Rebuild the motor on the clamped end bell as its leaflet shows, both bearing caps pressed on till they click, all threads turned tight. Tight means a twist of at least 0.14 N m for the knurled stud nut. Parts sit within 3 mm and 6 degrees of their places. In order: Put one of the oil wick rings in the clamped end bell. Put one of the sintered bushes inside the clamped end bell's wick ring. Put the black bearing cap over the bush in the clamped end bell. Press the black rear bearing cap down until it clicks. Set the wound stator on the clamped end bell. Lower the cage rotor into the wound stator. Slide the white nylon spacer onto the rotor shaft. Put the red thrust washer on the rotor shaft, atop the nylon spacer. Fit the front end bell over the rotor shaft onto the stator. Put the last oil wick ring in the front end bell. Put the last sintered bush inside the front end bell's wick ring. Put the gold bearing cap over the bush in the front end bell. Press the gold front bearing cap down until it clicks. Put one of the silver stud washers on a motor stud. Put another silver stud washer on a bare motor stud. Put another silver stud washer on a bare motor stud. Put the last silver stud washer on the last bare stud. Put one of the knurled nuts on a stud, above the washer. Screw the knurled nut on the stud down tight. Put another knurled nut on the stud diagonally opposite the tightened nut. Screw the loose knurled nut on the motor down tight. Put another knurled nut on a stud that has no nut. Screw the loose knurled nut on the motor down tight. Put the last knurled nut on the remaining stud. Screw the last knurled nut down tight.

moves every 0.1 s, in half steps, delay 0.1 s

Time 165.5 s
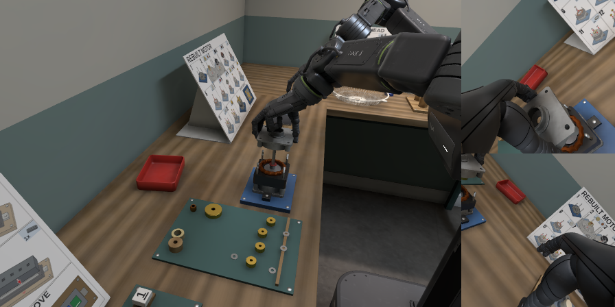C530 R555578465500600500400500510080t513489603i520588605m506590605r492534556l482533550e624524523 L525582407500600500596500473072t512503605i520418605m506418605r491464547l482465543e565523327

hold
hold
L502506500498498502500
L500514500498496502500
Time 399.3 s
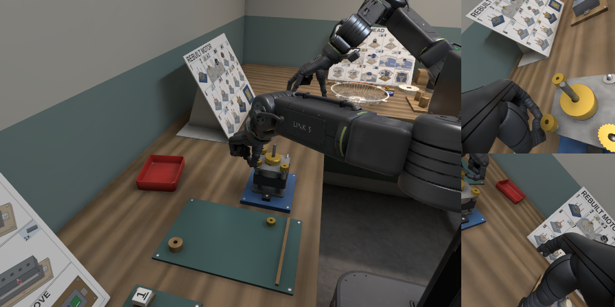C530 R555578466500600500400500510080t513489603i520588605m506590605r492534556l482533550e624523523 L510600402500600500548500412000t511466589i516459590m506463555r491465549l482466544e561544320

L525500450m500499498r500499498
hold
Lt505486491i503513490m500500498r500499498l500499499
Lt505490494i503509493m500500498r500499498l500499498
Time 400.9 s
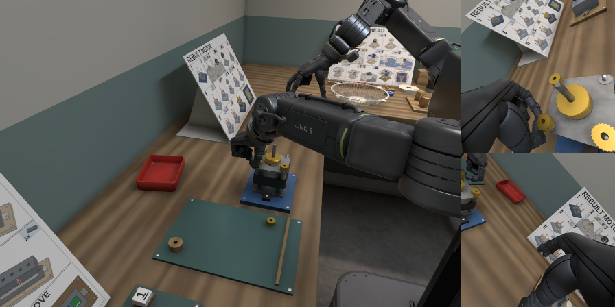C530 R554578465500600500400500510080t513489603i520588605m506590605r492534556l482533550e624523523 L511600404500600500549500413000t509469590i517459590m506463557r492465550l482466546e560544321

L504498430t507481488i503513489m500500499r500500499l500500499
L525498418t506483489i503513488m500500498r500500498l500499498
L540500448
L538500488t507483490i504514489m500500498r500499498l500499498
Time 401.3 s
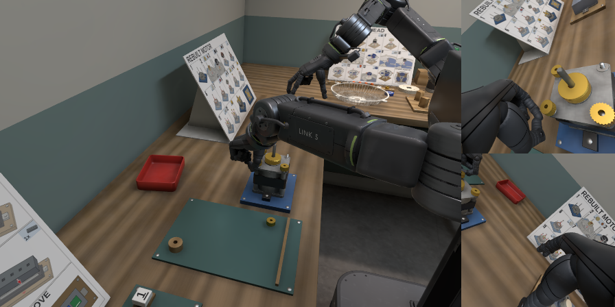C530 R555578465500600500400500510080t513489603i520588605m506590605r492534556l482533550e624523523 L511600397500600500548500413000t511466589i517460590m506463556r492465550l482466545e563545315

L520500522t506488494i502509493m500499498r500499498
L500500540t505499501i500499501m500500498l500499498
L492500551t504502502i500494503m500500498r500499498e471486543
L491500561t504504503i500491505m500499499r500499499l501500500
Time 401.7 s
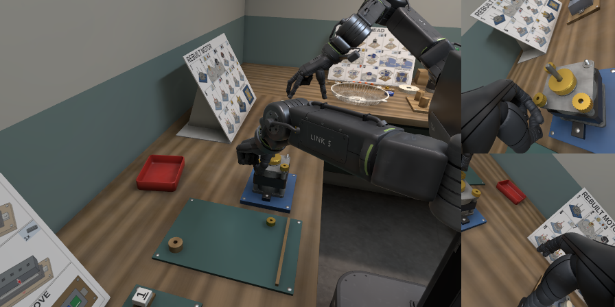C530 R554578464500600500400500509080t513489603i520588605m506590605r492534556l482533550e624523523 L513600396500600501549501413000t510462587i518467586m506463553r492464547l481464543e564545315

L495500568t503505503i500491505m500500503r500501502l501502503
L496498558m500500505r500502505l501502504
L496496518t503505502m500501506r500502506l500502505
L488496464t504503501i501496502l500501503
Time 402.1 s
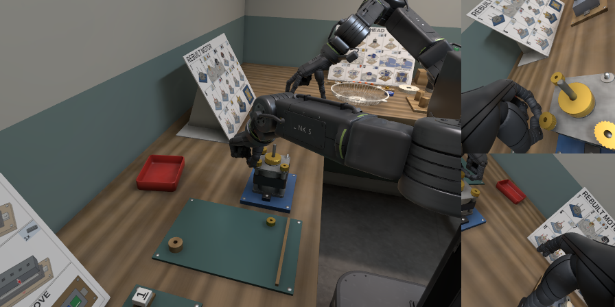C530 R554578465501600500400501510080t513489603i520588605m506590605r492534556l482533550e624523524 L511600405501600500548500412000t509464588i517461589m506463555r492465549l482466545e560544321

L502498428t505495498i501503498r500500501
L523500418t504488493i502510492m500500499r500500499l500500499
L538500450t504482488i503515487m500500498r500500498l500499498
L539498490t504485490i503513490m500500497r500500498l501499498e516496480
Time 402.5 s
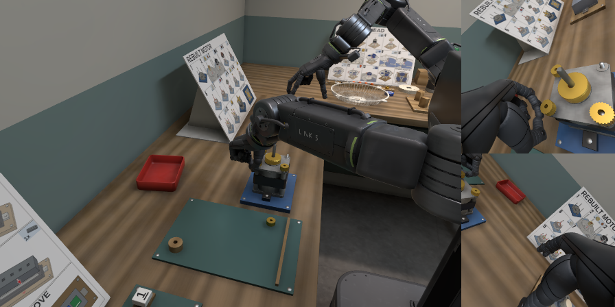C530 R555578465500600500400500510080t513489603i520588605m506590605r492534556l482533550e624523523 L511600397500600500548500413000t512466589i518458590m506463559r492466552l482467547e564546315

L522498524t503491495i503509494r500500498l501499498e493486513
L500500538t503496498i502504498m500500497r500500498l500499498
L491500549t502501500i501499500r500500498
L490498557i501499500r500499498l500500498
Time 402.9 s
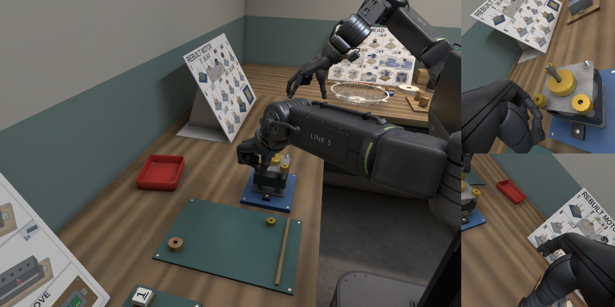C530 R554578465500600500400500510080t513489603i520588605m506590605r492534556l482533550e624523523 L514600396500600500549500413000t511465589i517459590m506463556r492466550l482466545e565545313

L499496564m500499500r499499499l501500500
L498496556m500500502r499499501l500501501
L489498513t503496498i501507496l500501502
L484498466t507487493i502509493r500500502
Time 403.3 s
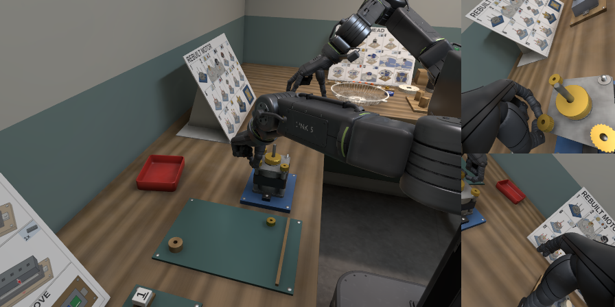C530 R555578465500600500400500510080t513489603i520588605m506590605r492534556l482533550e624523524 L511600404500600500549500413000t509468590i518458590m506463555r491465549l482466544e560544321

L502498430t508481488i504514489m499500500r501500500
L525498420t506482489m500499498r500500498l500499499
L540500450
L539500490t506491496i502506496r500499498l500499498e516492482
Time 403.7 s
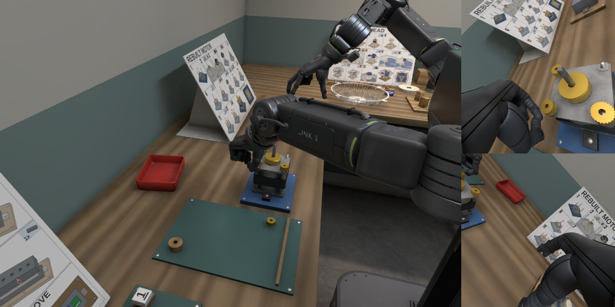C530 R555578465500600500400500510080t513489603i520588605m506590605r492534556l482533550e624523523 L511600397500600500549500413000t510463588i517462588m505463555r492465549l482466545e563546315

L520500522t504501502i500497503m500500501r500500501l501500500e493488513
L500500538t504503503i500495504m500500499r500499499l500499499
L490500551t504504502i501494503l501500500
L491500565t504503502i501492504m500500501r500500501l500500501
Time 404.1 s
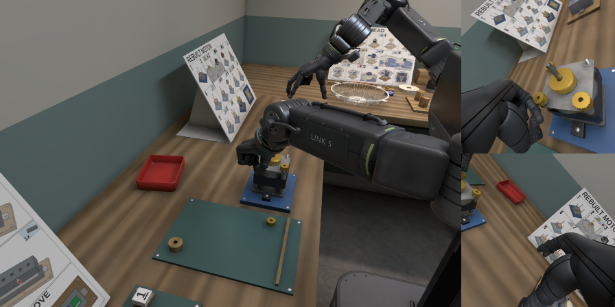C530 R554578464500600500400500509080t513489603i520588605m506590605r492534556l482533550e624523523 L514600395500600500549501413000t509463588i517466587m506463554r492465548l482465544e565545313

L496500572t504503502i501491504m500501504r500501503l501501503
L497498560i501495502m500501505r500502504l500501503
L496498518i501493503m500501504r500501503l500501503
L486496464t503500500i500499501l500501501
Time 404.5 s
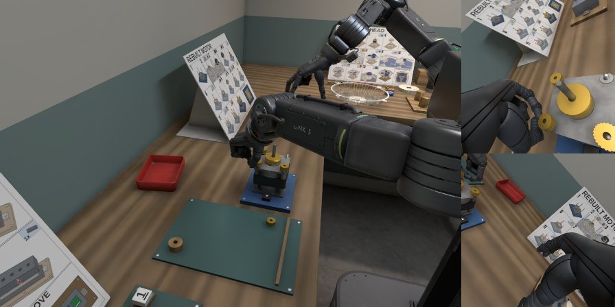C530 R554578466500600500400500510080t513489603i520588605m506590605r492534556l482533550e624523524 L511600405500600500548500413000t509468590i518458590m506463558r492465551l482466546e560544321

L502498428t505490495i500507496m499500500
L523500416t504485490i502513490m500499498r500500499l500500499e543510436
L529500437t504483489i504515488m500500497r500500498l501499498
Lt504488492i504511492
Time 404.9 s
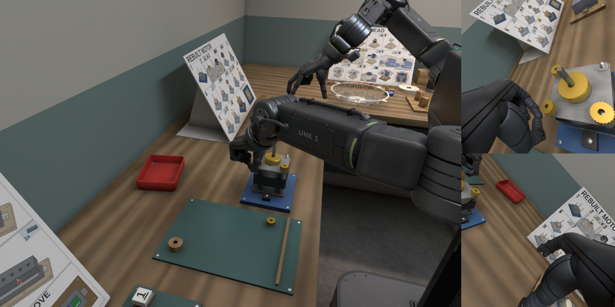C530 R555578465500600500400500510080t513489603i520588605m506590605r492534556l482533550e624523523 L512600395500600500548500413000t511465589i516458590m505463557r492466552l482467547e565546313

L509498489t503493496i503506496m500500497r500500498l501499498
Lt502498499i502501499r500500498l500500498
Lt502501500i502499500m500500498l500500498
Lm500499499r500499499
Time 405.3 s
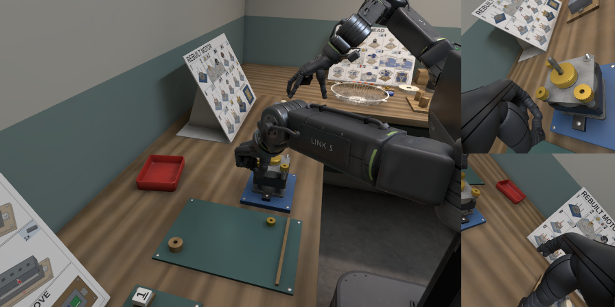C530 R555578465500600500400500510080t513489603i520588605m506590605r492534556l482533550e624523523 L513600392500600500549500413000t511465589i517458590m506463554r492466549l482466544e566546311

L509498507m500500501r500499500l500500501
L518498518m500500502r500499501
L519498530t502493496i500507496m500500503r500500502l500500502
L510500541t502491494i501507495m500499500r499500500l500499500
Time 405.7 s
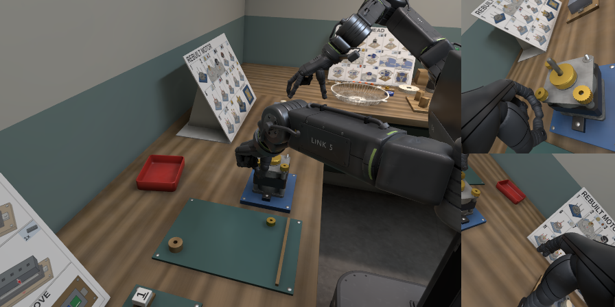C530 R554578465500600500400500510080t513489603i520588605m506590605r492534556l482533550e624523523 L514600393500600500549500413000t512467589i518459590m506463555r492465549l482466544e566546312

L498500552t502495498i502501499m500500498r500499498l500499498
L488500555t502499500i502498500r500499498
L490498559m500500499r500500499l501500500
L499496564t501500500i500498501m500500501r500501501
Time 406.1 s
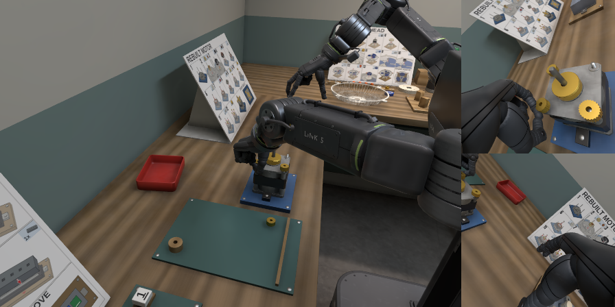C530 R554578465501600500400501510080t513489603i520588605m506590605r492534556l482533550e624523523 L512600398500600500550500413000t513466589i518459590m506463554r492464548l482465543e563545316

L496494538m500500502r500501502l500501502
L485496490t504491495i500506496m500500503l500501502e498502504
L492498447t508482490i502512491m500500501l500501501e520506468
L513498419t507481488i504514489m500500499r500499499l500500499e538508442
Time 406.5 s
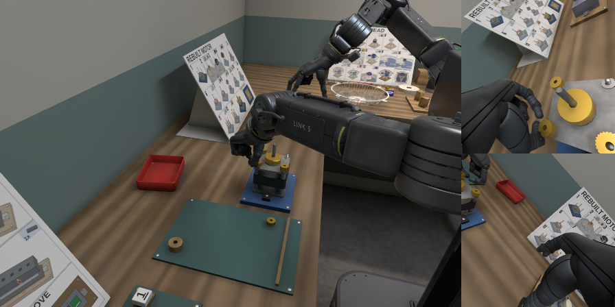C530 R555578465500600500400500510080t513489603i520588605m506590605r492534556l482533550e624523523 L511600404500600500548500412000t510468589i517458590m506463556r492465550l482466545e560545321

L534500431t506483490i504514489m500500498r500499498
L541500470m500500498
L531498509i504515489m500499498r500500498l500499499
L509500533t506485491i504513490m500500498r500499498l500499498
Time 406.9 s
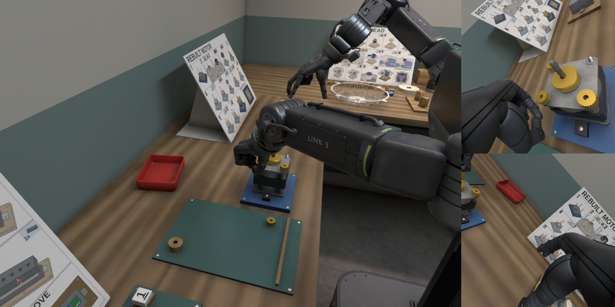C530 R555578465500600500400500510080t513489603i520588605m506590605r492534556l482533550e624523523 L514600394499600500549500413000t511465589i516459590m506463555r492464548l482466544e566546312

L495500544t505490494i503508494m500500498
L490500553t504504502i500494503m500499498r499499498
L491498561t504506504i499489507m500500502r500501502l501501502
L492498570t504505503m500501505r500502504l501501504
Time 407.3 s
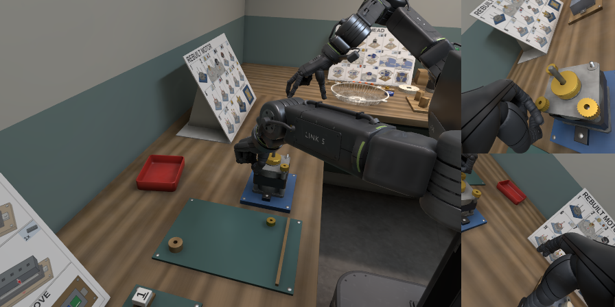C530 R554578464500600500400500509080t513489603i520588605m506590605r492534556l482533550e624523523 L512600398500600501549501413000t509463588i518468584m506462552r491463546l481465542e562545317

L493498547t503505502i500488507
L492496503t503510503i499481508m499500505r500500503
L491494469498492502500t502515502i499475507m499500505r500500503l500500501e510498485
L490496459500476502500t501515501i498479503m500500505r500500503l500500501
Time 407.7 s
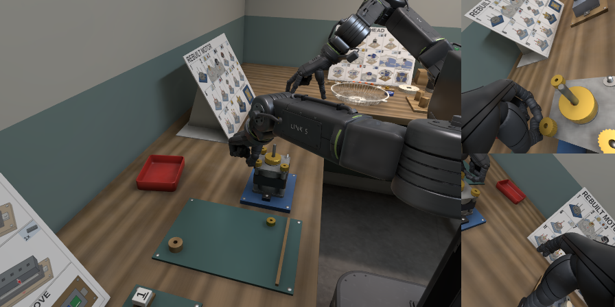C530 R554578466500600500400500510080t513489603i520588605m506590605r492534556l482533550e624523524 L510600405501600500548500412000t509465589i517461589m506463557r492465550l482466546e559545321

L493498469500464502500t502511500r500500503l500500501
L502498482500456500500t502505500m500500502l500500501
L509496487500454500500i499499500l500500501
L516494486500452500500t501500500r500501501l500500501
